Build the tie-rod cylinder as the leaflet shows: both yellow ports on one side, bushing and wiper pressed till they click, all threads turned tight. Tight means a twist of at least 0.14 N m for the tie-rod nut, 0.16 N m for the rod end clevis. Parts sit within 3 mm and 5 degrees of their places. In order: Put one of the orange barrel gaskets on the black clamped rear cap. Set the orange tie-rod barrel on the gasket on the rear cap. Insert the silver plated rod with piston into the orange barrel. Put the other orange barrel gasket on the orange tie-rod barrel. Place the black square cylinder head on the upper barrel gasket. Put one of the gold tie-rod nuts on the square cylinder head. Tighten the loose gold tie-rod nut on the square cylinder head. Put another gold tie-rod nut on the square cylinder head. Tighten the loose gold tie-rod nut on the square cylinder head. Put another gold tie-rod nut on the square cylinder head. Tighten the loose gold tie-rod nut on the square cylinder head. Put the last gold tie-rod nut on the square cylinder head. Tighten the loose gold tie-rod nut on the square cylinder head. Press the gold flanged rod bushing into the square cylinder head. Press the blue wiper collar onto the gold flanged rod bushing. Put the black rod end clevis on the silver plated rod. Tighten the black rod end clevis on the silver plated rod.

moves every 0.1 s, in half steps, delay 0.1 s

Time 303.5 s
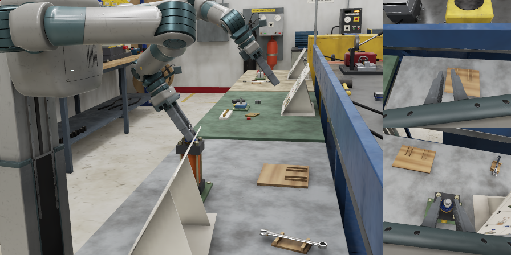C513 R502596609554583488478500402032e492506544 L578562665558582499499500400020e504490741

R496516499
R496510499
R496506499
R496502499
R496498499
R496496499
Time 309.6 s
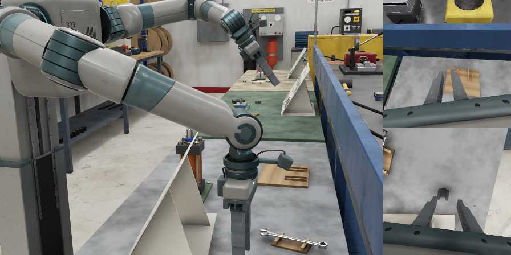C513 R526622468500600500472500404054e447519468 L578562664558582499499500400020e504491741

R513534516499496502500
R514548517
R509548511
R503538505
R499528502
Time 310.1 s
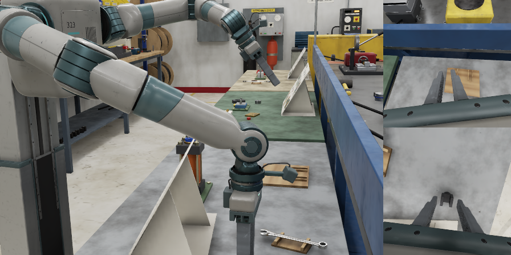C513 R528630470499600500474500403054e451524472 L578562665558582499499500400020e504491741

R497514500
hold
hold
R497498500500500500460
R497498500500500500460
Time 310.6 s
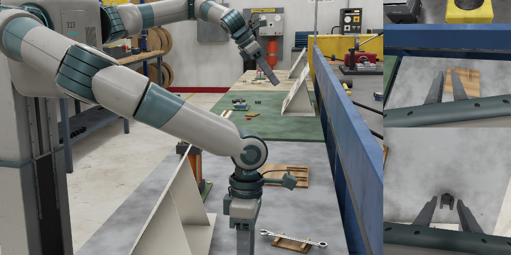C513 R528633471500600500474500403052e452527473 L578562665558582499499500400020e504491741

R497498500500500500464
hold
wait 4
R497472503e501482498
R496444507500498500500e499458492
R494416529500488500500e493444483
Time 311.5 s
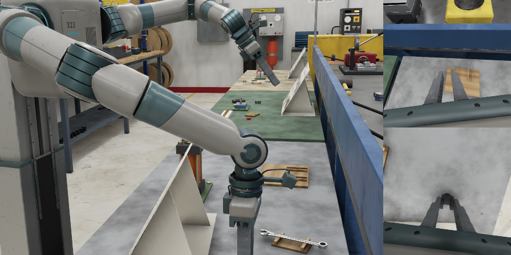C513 R528631471500600500474500403034e452526473 L578562664558582499499500400020e504491741

R487404558500476500500e487438481
R485404588500452500500e489442485
R487406607502428501500e503440497
R489412623502406501500
R492416628502394501500
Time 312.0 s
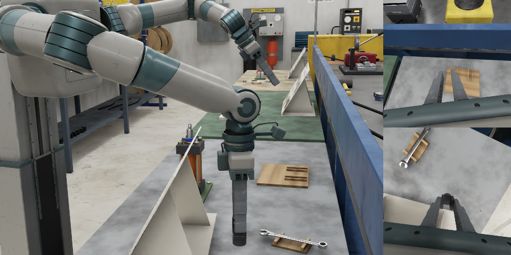C513 R526611487500600499507499400034e449512469 L578562664558582499499500400020e504491741

R496422631502386501500
R499426633502384501500
R502430636502384501500
R500432638502384501500e553464549
R500434638502384501500e555466553
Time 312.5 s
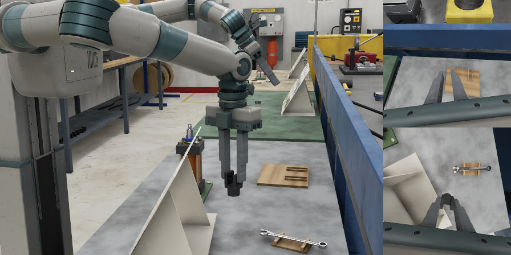C513 R526595516501600499581499442034e455502473 L578562664558582499499500400020e504491741

R499434636502384501500e557466560
R496438636502386501500e559470567
R493438637500386500500
R489440638500386500500
R483442639500384500500
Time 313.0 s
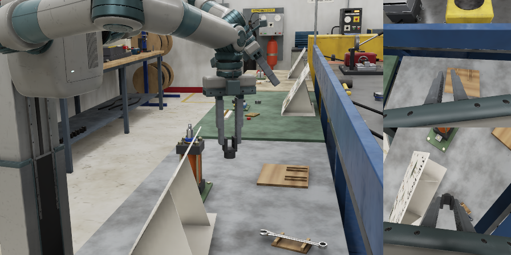C513 R526581547500600500596500528034e467494486 L578562665558582499499500400020e504491741

R476446638500384500500
R468448636502386501500
R458450635502386501500e544478580
R449454633500386500500e542478583
R437460628500390500500e539484584
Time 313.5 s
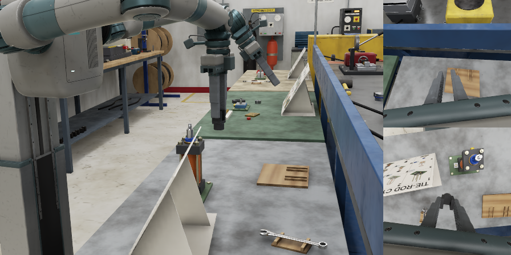C513 R520570578500600500538500592034e478489503 L578562665558582499499500400020e504491741

R428468623500398500500e534490580
R423478608502416501500e528492572
R425488594502438501500
R434506570502464501500
R447520552500480500500
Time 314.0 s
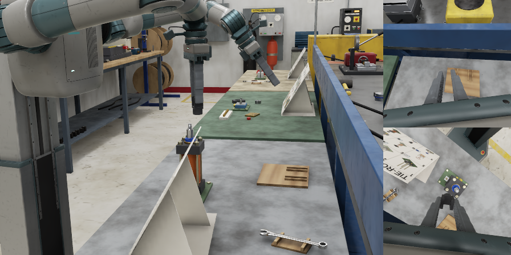C513 R504565604500600500472500596034e485485520 L578562665558582499499500400020e504490741

R467534529
R482536511
R493526502
hold
hold
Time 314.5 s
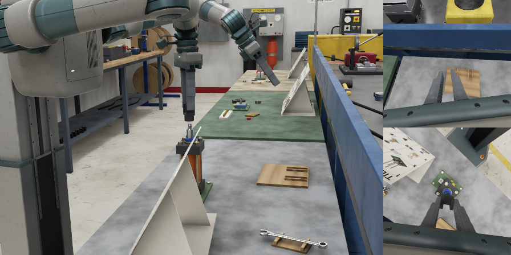C513 R499572609500600500467500594034e487489526 L578562665558582499499500400020e504490741

hold
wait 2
R497498497
R495498496
hold
hold
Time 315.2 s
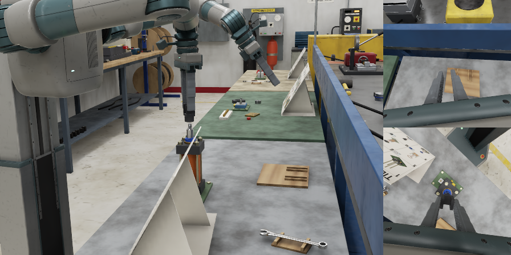C513 R499572609500600500467500594034e487489526 L578562665558582499499500400020e504490741

hold
R500504500
R500512503
R499518502
R497516500
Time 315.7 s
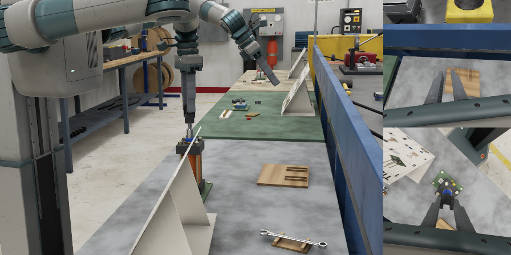C513 R499574609500600500467500594034e487490526 L578562665558582499499500400020e504490741

R497514497
R497512497
hold
hold
hold
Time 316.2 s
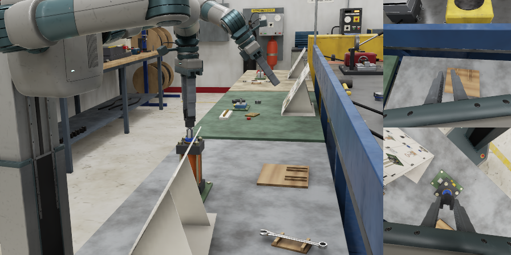C513 R499576609500600501467499594034e488492526 L578562665558582499499500400020e504490741

hold
R496502499499544502500
R497502497499590502500
R496502499500622500500e501490508
R496502499500630500500
R496502499499632502500
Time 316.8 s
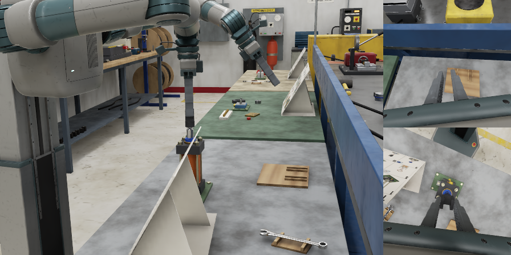C513 R499576609500600501509499600034e488492526 L578562665558582499499500400020e504490741

R496502499499632502500
R496502499500632500500
R496502499500632500500e499484507
R496502499500632500500
R496502499500632500500
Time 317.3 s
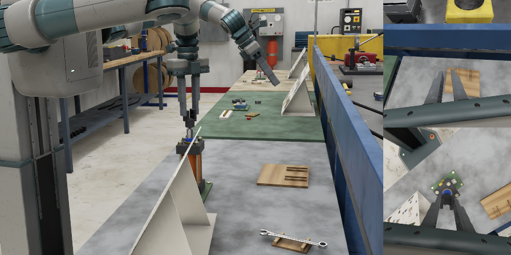C513 R500577609500600500589500545034e488488527 L578562665558582499499500400020e504490741

R496502499500632500500
R494502498500632500500
R494502498500632500500e499484510
R496502499500632500500
R496502499500632500500
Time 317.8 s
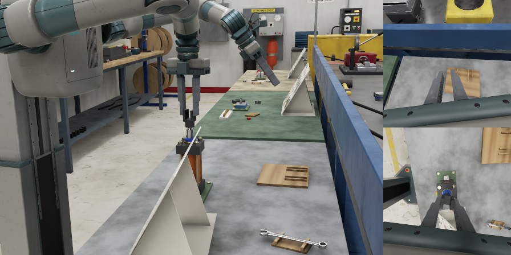C513 R500577609500600500585500448034e487485528 L578562665558582499499500400020e504490741

R496502499500632500500
R496502499500632500500
R496502499500632500500e498480511
R496502499500632500500
R496502499500632500500
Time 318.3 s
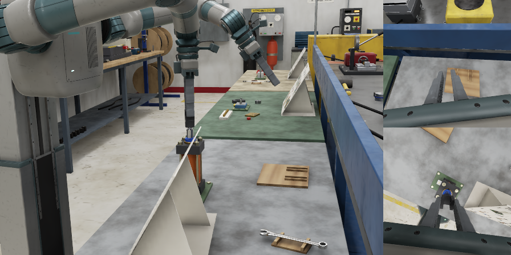C513 R500577609500600500501500400034e486480530 L578562665558582499499500400020e504490741

R496502499500632500500
R496502499500632500500
R496502499500632500500e496472520
R496502499498626499500
R496502499498588499500
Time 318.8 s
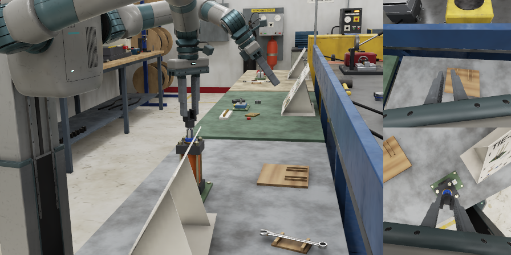C513 R500577609500600500415500447034e485474532 L578562665558582499499500400020e504490741

R496502499
R496502499500514500500
hold
hold
R496504499500500500518
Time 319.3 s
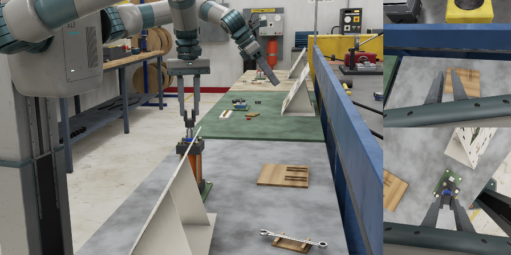C513 R499577609500600500401500483034e485471534 L578562665558582499499500400020e504490741

hold
hold
hold
hold
hold
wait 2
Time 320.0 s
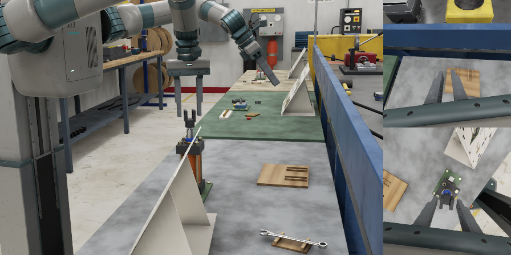C513 R499578609500600500401500483052e485472534 L578562665558582499499500400020e504490741

R497498497500494500500
R497498497500456500500
R498498499500416500500
R497498500500386500500
R497498500500376500500
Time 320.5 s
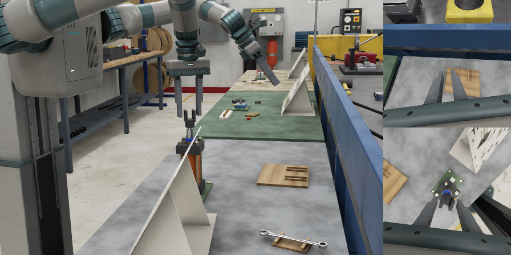C513 R499577609500600500408500460052e485473533 L578562665558582499499500400020e504490741

R497498497500374500500
R496498499500374500500
R496498499500374500500
R497498500500374500500e504522493
R498498499500374500500
